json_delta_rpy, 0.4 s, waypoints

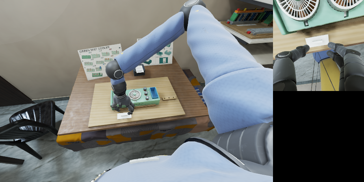R 520 -54 912, 0 0 -100, -42 -91 0, 57, tips 0 -41 177, 15 39 178, -15 40 178. Base. Head -18 50. Camera 131 -27 1582, 61 -19 -77, -30 -95 0

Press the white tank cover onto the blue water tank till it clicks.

{"arm": {"position": {"x": -2.5, "y": 6.3, "z": -20.2}, "rotation": {"roll": 0.0, "pitch": 0.1, "yaw": 1.5}, "thumb": {"thumb_x": 0.0, "thumb_y": -0.3, "thumb_z": 0.1}, "index": {"index_x": 0.0, "index_y": 0.2, "index_z": 0.0}, "middle": {"middle_x": 0.0, "middle_y": -0.3, "middle_z": 0.1}}, "base": {"forward": 0.0, "left": 0.2, "turn_left": 0.0}, "head": {"pan": -0.1, "tilt": 0.0}}
